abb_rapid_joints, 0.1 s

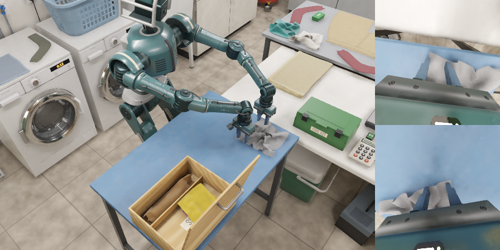R joints 77 -5 -101 37 90 -74 -35, 574 6 814, 1 1 -100, -98 20 -1, 40. L joints 76 18 -92 47 85 -75 -72, 603 178 814, 1 -1 -100, 98 -20 1, 37. Torso joints 397. Base. Camera 1032 -1057 2084, -42 56 -72, 82 58 -4
T_ROB_R: MoveAbsJ [77.4,-5.4,-100.5,36.8,89.8,-73.6,-35.0], vmax, fine, tool0;
T_ROB_R: g_MoveTo 39.6;
T_ROB_L: MoveAbsJ [75.6,18.2,-92.3,47.1,84.8,-75.3,-71.9], vmax, fine, tool0;
T_ROB_L: g_MoveTo 36.5;
Set_torso [396.8];
Set_base [0.0,0.0,0.0];

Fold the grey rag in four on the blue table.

T_ROB_R: MoveAbsJ [76.8,-6.1,-100.5,35.3,89.7,-73.3,-35.7], vmax, fine, tool0;
T_ROB_R: g_MoveTo 36.6;
T_ROB_L: MoveAbsJ [75.2,17.7,-92.4,46.0,84.7,-74.9,-72.3], vmax, fine, tool0;
T_ROB_L: g_MoveTo 33.2;
Set_base [0.0,-0.1,0.0];
